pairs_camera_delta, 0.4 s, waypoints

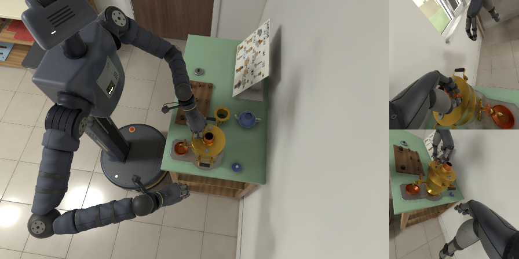R -97 272 1021, -1 40 92, 85 -48 22, 96, tips 15 -12 123, 21 106 124, 4 106 125, -13 107 122, -28 104 102. L 1 21 1132, 3 47 88, -52 -75 41, 7, tips 16 -35 124, 24 -58 125, 5 -57 125, -10 -43 56, -22 -41 51. Base. Camera 1313, 1 -40 -92

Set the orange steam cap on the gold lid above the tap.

R: position x=-1 y=+0 z=+0 rotation rx=-0.1 ry=+0.3 rz=+0.9 thumb thumb_x=+0 thumb_y=+0 thumb_z=+0 index index_x=+0 index_y=+0 index_z=+0 ring ring_x=+0 ring_y=+0 ring_z=+0 | L: position x=+6 y=+0 z=+3 rotation rx=-0.2 ry=+0.2 rz=-0.2 grip=-7 thumb thumb_x=+0 thumb_y=-19 thumb_z=-7 index index_x=-2 index_y=+9 index_z=-3 middle middle_x=+0 middle_y=+10 middle_z=-5 ring ring_x=+0 ring_y=-1 ring_z=+0 little little_x=+1 little_y=+0 little_z=+0 | base forward=+0 left=+0 turn_left=+0.0
